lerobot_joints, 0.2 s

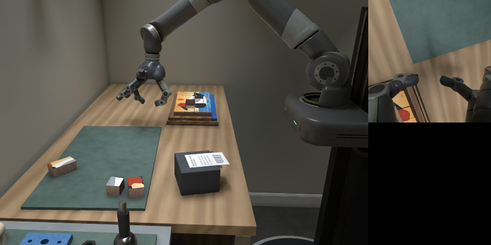R joints 23 42 -1 82 -8 64 -28, 663 -232 97, 7 10 -99, 95 -31 4, 45, tips 0 -36 158, 30 124 157, 0 33 160, -30 124 157. Torso joints 765. Base. Camera 457 1046 527, 5 -93 -37, -100 -5 0
{"j1.pos": 23.2, "j2.pos": 42.3, "j3.pos": -1.1, "j4.pos": 81.8, "j5.pos": -8.2, "j6.pos": 63.9, "j7.pos": -28.4, "grip.pos": 30, "thumb_x.pos": 0.0, "thumb_y.pos": -35.6, "thumb_z.pos": 158.1, "index_x.pos": 30.3, "index_y.pos": 124.5, "index_z.pos": 157.1, "middle_x.pos": 0.0, "middle_y.pos": 32.9, "middle_z.pos": 160.2, "ring_x.pos": -30.3, "ring_y.pos": 124.4, "ring_z.pos": 157.2, "t1.pos": 764.8, "forward.pos": 0.0, "left.pos": 0.0, "turn_left.pos": 0.0}

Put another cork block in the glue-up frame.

{"j1.pos": 18.2, "j2.pos": 43.0, "j3.pos": -1.1, "j4.pos": 80.8, "j5.pos": -6.7, "j6.pos": 63.0, "j7.pos": -20.9, "grip.pos": 30, "thumb_x.pos": 0.0, "thumb_y.pos": -36.0, "thumb_z.pos": 157.9, "index_x.pos": 30.3, "index_y.pos": 124.4, "index_z.pos": 157.3, "middle_x.pos": 0.0, "middle_y.pos": 33.0, "middle_z.pos": 160.1, "ring_x.pos": -30.3, "ring_y.pos": 123.9, "ring_z.pos": 158.1, "t1.pos": 764.8, "forward.pos": 0.0, "left.pos": 0.0, "turn_left.pos": 0.0}
